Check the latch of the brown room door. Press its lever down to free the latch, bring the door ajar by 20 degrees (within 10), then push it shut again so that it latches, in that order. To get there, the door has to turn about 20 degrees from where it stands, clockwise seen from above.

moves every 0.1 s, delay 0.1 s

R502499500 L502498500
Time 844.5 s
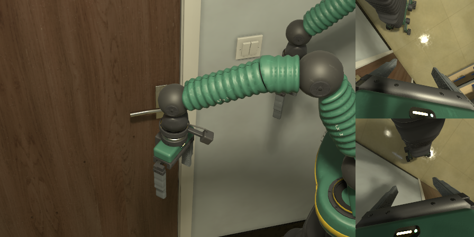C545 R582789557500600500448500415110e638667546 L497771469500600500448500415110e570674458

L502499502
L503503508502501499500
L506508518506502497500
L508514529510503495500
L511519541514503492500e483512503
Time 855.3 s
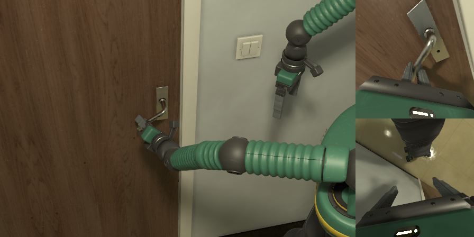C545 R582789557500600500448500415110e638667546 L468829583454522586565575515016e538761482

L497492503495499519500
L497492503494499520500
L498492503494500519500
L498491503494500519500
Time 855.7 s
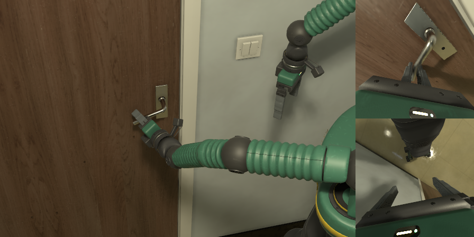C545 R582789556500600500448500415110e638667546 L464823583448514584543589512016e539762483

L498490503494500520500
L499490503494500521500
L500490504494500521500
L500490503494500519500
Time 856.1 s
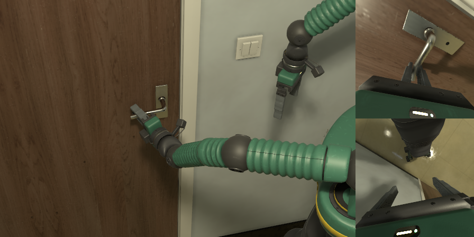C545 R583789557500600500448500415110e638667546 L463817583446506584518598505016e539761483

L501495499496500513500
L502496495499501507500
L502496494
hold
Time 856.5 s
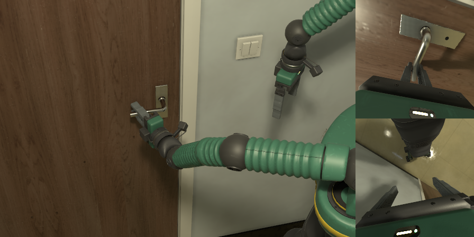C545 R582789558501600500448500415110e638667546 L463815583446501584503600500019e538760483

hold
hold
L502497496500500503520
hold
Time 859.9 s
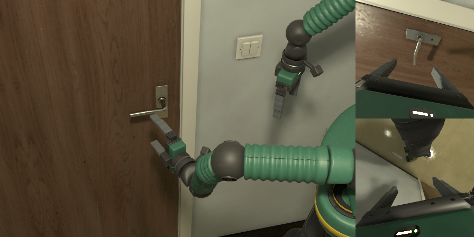C545 R582789557500600500448500415110e638667546 L480815557446500584500600500110e531747464

done
